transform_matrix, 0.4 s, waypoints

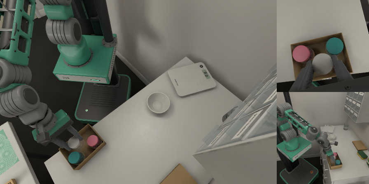R 516 121 92, 25 29 -92, 77 -64 0, 43. Camera 583 382 704, -45 -4 -89, -9 100 0
matrix: 0.593 0.766 0.248 0.516 0.708 -0.643 0.292 0.121 0.383 0.003 -0.924 0.092; gripper: 0.043

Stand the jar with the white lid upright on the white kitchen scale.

matrix: 0.594 0.766 0.247 0.516 0.707 -0.643 0.293 0.121 0.383 0.001 -0.924 0.155; gripper: 0.039
